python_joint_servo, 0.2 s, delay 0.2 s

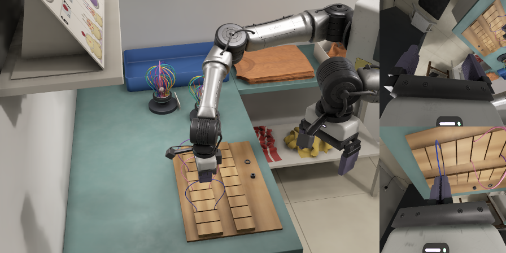R joints 91 24 -114 68 -80 68 -109, 639 -177 987, 0 0 -100, -47 -88 0, 2. L joints 117 28 -104 67 112 -99 38, 620 213 1327, 0 0 -100, 0 -100 0, 94. Torso joints 428. Base. Camera 1278 666 1976, -46 -65 -60, -80 59 -3
right.servo_j([1.583, 0.413, -1.995, 1.191, -1.398, 1.190, -1.906])
right.gripper.move(0.002)
left.servo_j([2.049, 0.493, -1.812, 1.170, 1.959, -1.729, 0.658])
left.gripper.move(0.094)
torso.move(0.428)
base.move(0.000, 0.000, 0.000)

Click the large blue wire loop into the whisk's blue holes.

right.servo_j([1.625, 0.428, -1.981, 1.220, -1.385, 1.229, -1.898])
right.gripper.move(0.000)
left.servo_j([2.049, 0.492, -1.812, 1.169, 1.959, -1.728, 0.657])
